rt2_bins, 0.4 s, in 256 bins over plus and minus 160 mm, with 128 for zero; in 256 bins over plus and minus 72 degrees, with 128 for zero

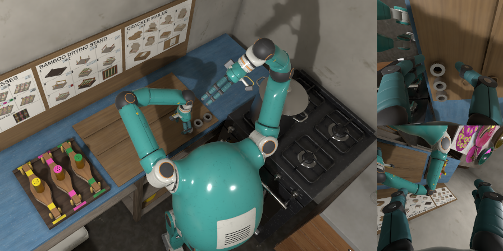R 182 37 636, 0 67 -75, -64 58 51, 126, tips 0 -75 146, 12 74 147, -12 74 147. L 389 2 95, -1 1 -100, 99 16 -1, 59, tips 0 39 146, 12 -38 147, -12 -38 147. Base. Camera -459 524 1600, 46 -31 -83, -37 -92 13

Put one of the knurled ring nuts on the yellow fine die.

0 128 128 128 128 128 128 0 128 128 128 128 128 128 128 128 128 131 96 114 127 127 132 134 128 128 128 128 128 128 128 128 128 128 128 128
